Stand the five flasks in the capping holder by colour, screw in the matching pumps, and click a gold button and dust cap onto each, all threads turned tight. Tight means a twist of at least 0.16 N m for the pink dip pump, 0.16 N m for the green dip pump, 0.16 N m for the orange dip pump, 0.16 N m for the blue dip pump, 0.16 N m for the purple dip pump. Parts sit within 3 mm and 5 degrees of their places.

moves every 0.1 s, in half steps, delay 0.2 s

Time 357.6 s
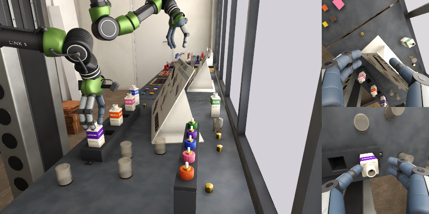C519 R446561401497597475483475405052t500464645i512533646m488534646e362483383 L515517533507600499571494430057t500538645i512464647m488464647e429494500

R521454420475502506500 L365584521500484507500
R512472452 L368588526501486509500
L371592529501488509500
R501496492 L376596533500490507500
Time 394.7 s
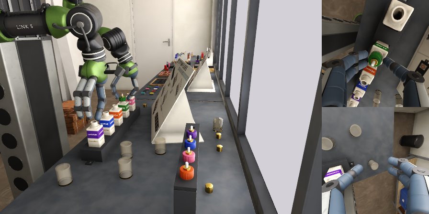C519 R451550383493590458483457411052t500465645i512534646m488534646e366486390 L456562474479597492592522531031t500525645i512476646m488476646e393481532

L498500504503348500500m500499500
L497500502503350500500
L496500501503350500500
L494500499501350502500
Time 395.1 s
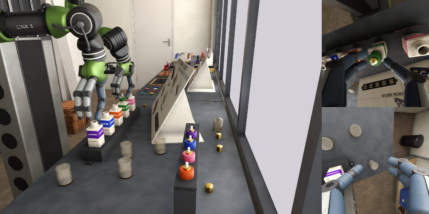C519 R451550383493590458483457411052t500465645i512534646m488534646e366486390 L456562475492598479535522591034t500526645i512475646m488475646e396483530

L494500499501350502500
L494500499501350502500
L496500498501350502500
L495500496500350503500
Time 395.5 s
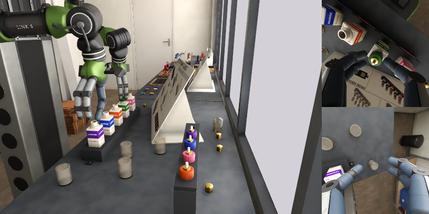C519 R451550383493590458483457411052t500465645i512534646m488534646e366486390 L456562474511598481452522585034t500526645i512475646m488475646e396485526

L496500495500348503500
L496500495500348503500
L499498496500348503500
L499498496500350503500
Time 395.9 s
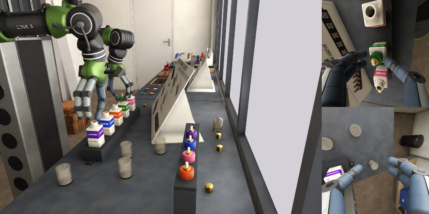C519 R451550383493590458483457411052t500465645i512534646m488534646e366486390 L456563474521598496404521518034t500526645i512475646m488475646e394485523

L499500496500350503500
L502500496501350502500
L502500496500348500500
L503498498500348500500
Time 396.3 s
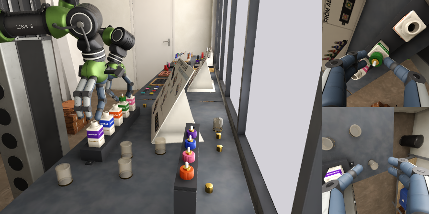C519 R451550383493590458483457411052t500465645i512534646m488534646e366486390 L456563474514598516432521430034t500526645i512475646m488475646e390484522

L503500498499350498500
L504500499499350498500
L504502499499360498500t500496500i500504500m500505500
L504504499499380498500
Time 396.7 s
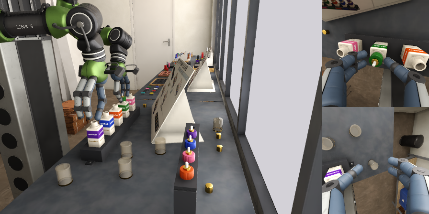C519 R451550383493590458483457411052t500465645i512534646m488534646e366486390 L456563474499598522500522402034t500526645i512475646m488475646e387482525

L502504499499424498500t500496500
L499504498499488498500t500496500i500504500m500505500
L497502500499550498500t500496500i500504500m500505500
L494502499500600500500t500496500m500501500
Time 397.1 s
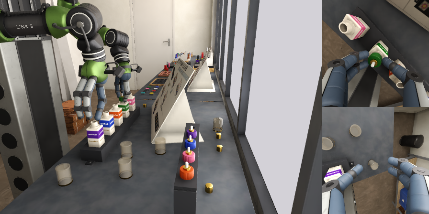C519 R451550383493590458483457411052t500465645i512534646m488534646e366486390 L457563473489598518548521415025t500521645i512479646m488479647e388481527

L494502499500630500500t500498499i500501500m500502499
L494502499498646501500t500493498i500504499m500506498
L493502500498652501500t500488495i500508497m500510496
L496502501498652501500t500487495i500509497m500511496
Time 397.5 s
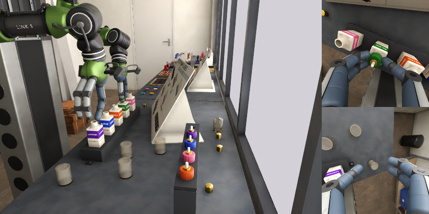C519 R451550383493590458483457411052t500465645i512534646m488534646e366486390 L456563474503598521486522403022t500520645i512481646m488481646e388482524

L497500502498652501500i500509497m500512496
L498500504498652501500
L498500504498652501500
L498500504500652503500
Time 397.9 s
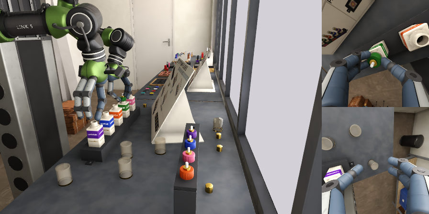C519 R451550383493590458483457411052t500465645i512534646m488534646e366486390 L456564474518598511416521449019t500519644i512483646m488481646e390484522

L499500506501652502500
L501500504501650502500
L504500505500650500500
L504502505500650500500
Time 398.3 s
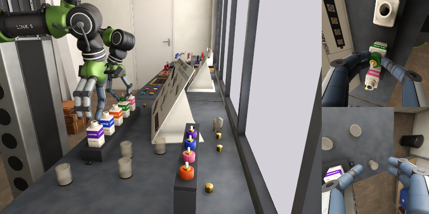C519 R451550383493590458483457411052t500465645i512534646m488534646e366486390 L456564474520598492408521532019t500519644i512483646m488481646e394485523

L505502504502652499500
L504502502502652499500
L506500501502652499500
L506500501500652500500
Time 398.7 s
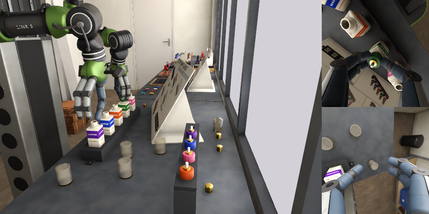C519 R451550383493590458483457411052t500465645i512534646m488534646e366486390 L456564475507598480466522591019t500519644i512483646m488481646e396485526

L504500499500652500500
L504502499499652498500
L503502498500652497500
L502500496500652497500
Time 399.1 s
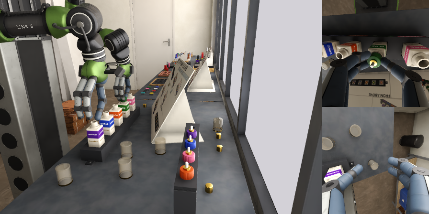C519 R451550383493590458483457411052t500465645i512534646m488534646e366486390 L457564474486597482558522579019t500518644i512483646m488481646e396484529

L501500494500650497500
L499500496499648498500
L502500496499638498500
L502500496498618497500
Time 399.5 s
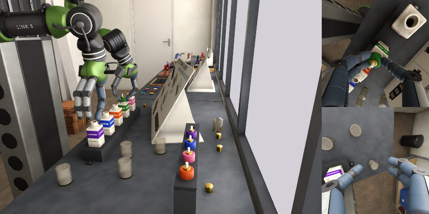C519 R451550383493590458483457411052t500465645i512534646m488534646e366486390 L457564474478598497596522517019t500519644i512483646m488481646e394482532

L500500497498590497500
L502500499499554498500t500490497i500507498m500511497
Lt500493498i500505498m500508498
hold
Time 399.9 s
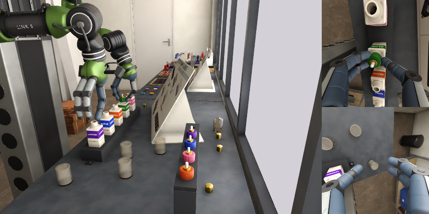C519 R451550383493590458483457411052t500465645i512534646m488534646e366486390 L457564474481598508590521461019t500519644i512483646m488481646e391481531

L500500500
hold
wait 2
L500500500500498500500t500495499i500503499m500505499
L500500500500492500500t500499500i500501500m500501500
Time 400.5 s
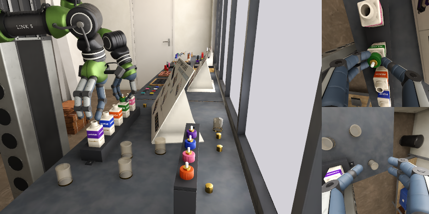C519 R451550383493590458483457411052t500465645i512534646m488534646e366486390 L457564474481598509588521458020t500519644i512482646m488481646e390481531

L500498500500470500500t500501500i500499500m500499500
L500498503500442500500t500502500i500497500m500498500
L500496503500404500500t500504500i500496500m500497500
L501496504500376500500t500504500i500496500m500496500
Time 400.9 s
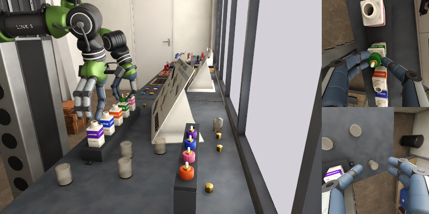C519 R451550383493590458483457411052t500465645i512534646m488534646e366486390 L457564474480598506593521471023t500521645i512481646m488479647e391481531

L501496504500358500500
L501496504502352499500t500502500i500497500
L499498506503350500500t500502500
L498500504503348500500m500499500
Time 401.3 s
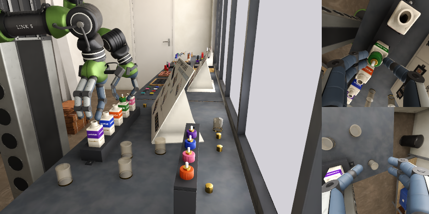C519 R451550383493590458483457411052t500465645i512534646m488534646e366486390 L456563474480598490587522543031t500525645i512477646m488476647e394482532

L497500502503348500500i500499501
L494500502503348500500i500499501
L496500501501350502500
L494500499501350502500
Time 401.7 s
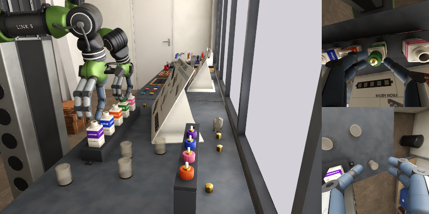C519 R451550383493590458483457411052t500465645i512534646m488534646e366486390 L456563475498598478512522597034t500526645i512475647m488475647e397484529

L494500499501350502500
L494500499502350503500
L496500498501350502500
L496500495500350503500
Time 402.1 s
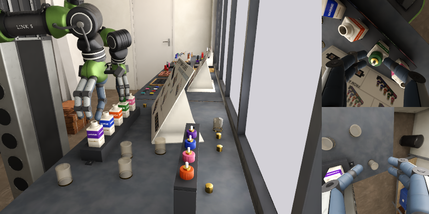C519 R451550383493590458483457411052t500465645i512534646m488534646e366486390 L456563474515598484433521571034t500526645i512475647m488475647e396485526

L496500495500350503500
L498498494500348503500
L499498496501348502500
L499498496501348502500
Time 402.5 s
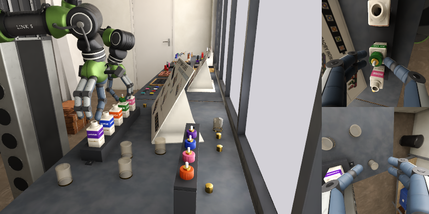C519 R451550383493590458483457411052t500465645i512534646m488534646e366486390 L456563474521598499402521505034t500526645i512475647m488475647e393485523

L500500497500350500500
L500500497498350501500
L503500498498350501500
L503500498498348501500
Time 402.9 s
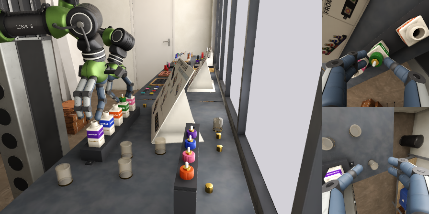C519 R451550383493590458483457411052t500465645i512534646m488534646e366486390 L456563474514598516434521428034t500526645i512475647m488475647e390483522

L504500499500350500500
L504502499499354498500t500497501i500505500m500505500
L503502498499372498500t500489501i500511500m500511500
L503504498499396498500t500494499i500505499m500506499
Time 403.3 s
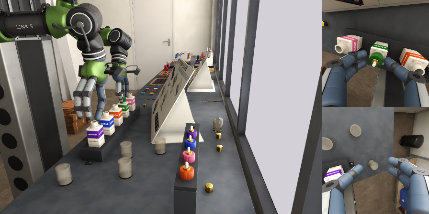C519 R451550383493590458483457411052t500465645i512534646m488534646e366486390 L456563474496598521512522403033t500526645i512475647m488475647e387482525

L502504499499436498500t500498500i500503500m500503500
L502502499499468498500t500495498i500504498m500505498
Lt500485495i500511497m500513496
Lt500476490i500518494m500520493
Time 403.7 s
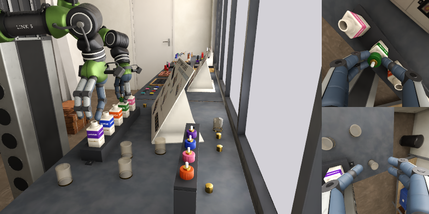C519 R451550383493590458483457411052t500465645i512534646m488534646e366486390 L457564473488598516555521419022t500520645i512481647m488480647e388481527

Lt500475488i500520492m500522491
hold
L498500501502512499500
L497500500502534499500t500477489
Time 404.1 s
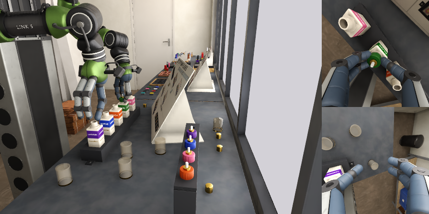C519 R451550383493590458483457411052t500465645i512534646m488534646e366486390 L457564473488598516556520419018t500517644i512483646m488481647e388481528

L496500501501564502500
L494500499501594502500
L494500499500616500500
L494500499500626500500
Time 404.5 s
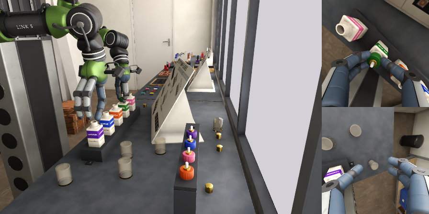C519 R451550383493590458483457411052t500465645i512534646m488534646e366486390 L456564474495598521521521405018t500517644i512483646m488482647e387481526

L496500501498630501500
L496500501498630501500
L495500504498630501500
L495500504500630500500
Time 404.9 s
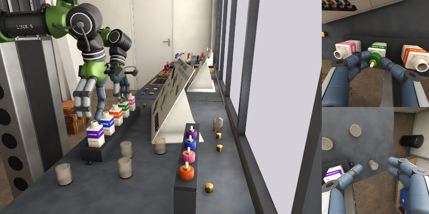C519 R451550383493590458483457411052t500465645i512534646m488534646e366486390 L456564473511598517451520415018t500517644i512483646m488482647e388482523

L496500505501630502500
L498500504501630502500
L499500506501630502500
L499500506500630500500
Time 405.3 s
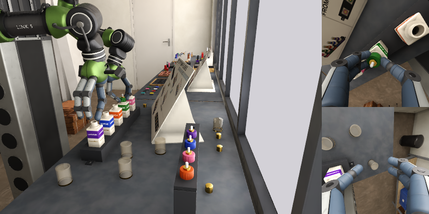C519 R451550383493590458483457411052t500465645i512534646m488534646e366486390 L455565474520598505406520472018t500517644i512483646m488482647e391484522

L501500504502618499500
L501500504502600499500
L502500503502584499500
L502500503500574500500t500478490i500520491
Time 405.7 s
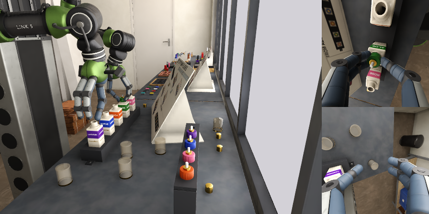C519 R451550383493590458483457411052t500465645i512534646m488534646e366486390 L455565474519598492409521536018t500517644i512483646m488482647e394485523

L501500502500570500500
L503500500502570499500
L503500500502570499500
L504500502502572499500
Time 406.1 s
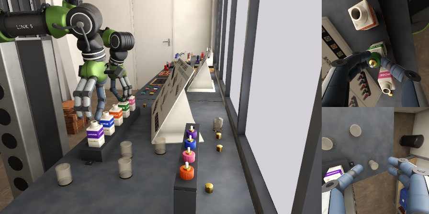C519 R451550383493590458483457411052t500465645i512534646m488534646e366486390 L455565475514598485431520569017t500517644i512483646m488482646e396485524

L504500502499572498500
L503500500499572498500
L503500500499562498500
L502500499500548500500
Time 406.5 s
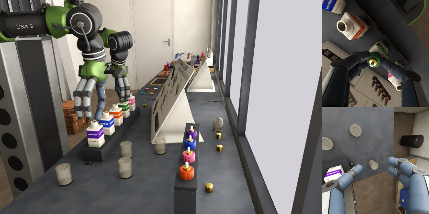C519 R451550383493590458483457411052t500465645i512534646m488534646e366486390 L456565475507598480464521591018t500517644i512481647m488483646e397485526

L499500498500488500500i500524490m500518492
hold
Lm500515494
hold
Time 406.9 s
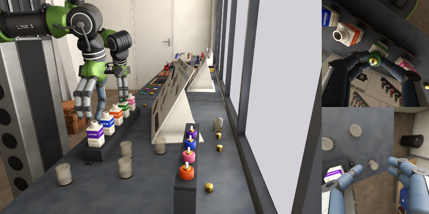C519 R451550383493590458483457411052t500465645i512534646m488534646e366486390 L456565475507598481465520591017t500517644i512481647m488486645e397485526

hold
L500500500500506500500
L500500500500512500500
L500500500500516500500
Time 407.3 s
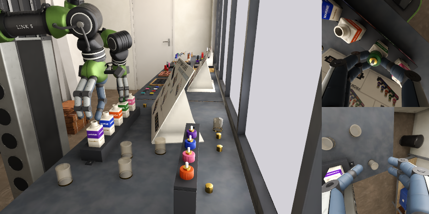C519 R451550383493590458483457411052t500465645i512534646m488534646e366486390 L456565475507598481464520591017t500517644i512481647m488486646e397485526

L499500498498516501500t500481492i500523490m500513494
L500500500498518501500t500484494i500520492m500510496
L500500500500516500500
L500500500499512498500t500481493i500522491m500512496
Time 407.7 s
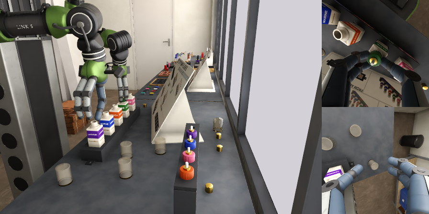C519 R451550383493590458483457411052t500465645i512534646m488534646e366486390 L456565475504598480473520594017t500517644i512480647m488486645e397485526

Lt500479491i500524489m500514494
Lt500478490i500525489
hold
hold
